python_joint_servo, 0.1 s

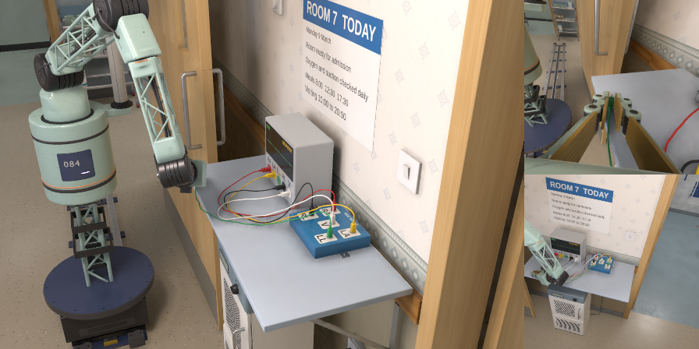R joints -21 59 101 38 76 14, 491 397 29, -80 33 -50, 39 92 0, 12. Torso joints 214. Camera 2124 82 883, -84 28 -46, 33 94 -2
arm.servo_j([-0.370, 1.025, 1.760, 0.670, 1.323, 0.253])
arm.gripper.move(0.012)
torso.move(0.214)

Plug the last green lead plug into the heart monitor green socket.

arm.servo_j([-0.365, 1.010, 1.767, 0.685, 1.315, 0.263])
arm.gripper.move(0.000)
